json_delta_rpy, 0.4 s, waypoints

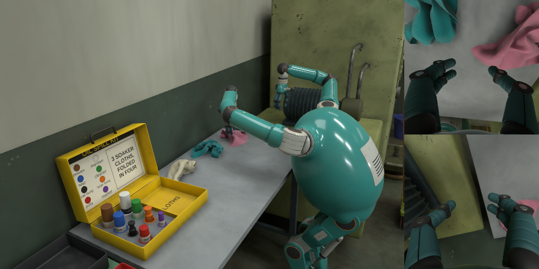R 400 -357 1048, -1 0 -100, 16 99 0, 59, tips 0 -38 146, 12 38 147, -12 37 147. L 566 -34 963, 0 0 -100, 22 -98 0, 60, tips 0 40 146, 12 -37 147, -12 -37 147. Base. Camera -412 1448 1643, 59 -72 -37, -79 -61 -6

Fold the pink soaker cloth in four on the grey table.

{"right": {"position": {"x": -0.2, "y": -0.2, "z": -0.1}, "thumb": {"thumb_x": 0.0, "thumb_y": 0.5, "thumb_z": 0.0}, "index": {"index_x": 0.0, "index_y": -0.5, "index_z": 0.1}, "middle": {"middle_x": 0.0, "middle_y": 0.4, "middle_z": 0.0}}, "left": {"position": {"x": 11.8, "y": -14.4, "z": -20.5}, "rotation": {"roll": 0.1, "pitch": -0.3, "yaw": -9.0}, "grip": 0.34, "thumb": {"thumb_x": 0.0, "thumb_y": -10.6, "thumb_z": 0.0}, "index": {"index_x": 0.0, "index_y": 7.7, "index_z": 0.0}, "middle": {"middle_x": 0.0, "middle_y": 7.8, "middle_z": 0.0}}}
